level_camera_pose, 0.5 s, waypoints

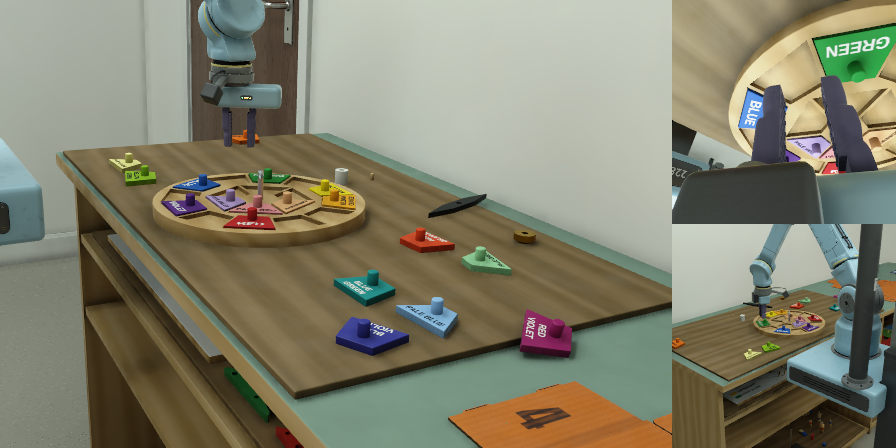R -156 276 1270, 0 100 0, 100 0 2, 25. Base. Camera 1126, 1 31 95, 100 -4 0
R461569568500600500600500502025 B500500500

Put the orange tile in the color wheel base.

R458569616500600500600500502025
